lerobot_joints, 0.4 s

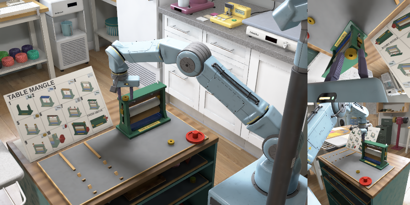R joints -22 50 -2 56 -24 89 30, 674 238 205, 0 0 -100, 58 81 0, 36. Torso joints 546. Base. Camera -486 949 1005, 68 -51 -52, -61 -79 -2
{"j1.pos": -22.0, "j2.pos": 50.2, "j3.pos": -2.0, "j4.pos": 55.5, "j5.pos": -24.3, "j6.pos": 88.6, "j7.pos": 29.9, "grip.pos": 51, "t1.pos": 546.0, "forward.pos": 0.0, "left.pos": 0.0, "turn_left.pos": 0.0}

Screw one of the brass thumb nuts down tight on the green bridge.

{"j1.pos": -17.7, "j2.pos": 47.8, "j3.pos": 9.0, "j4.pos": 60.6, "j5.pos": -31.8, "j6.pos": 85.7, "j7.pos": -15.2, "grip.pos": 50, "t1.pos": 546.0, "forward.pos": 0.0, "left.pos": -0.1, "turn_left.pos": 0.0}
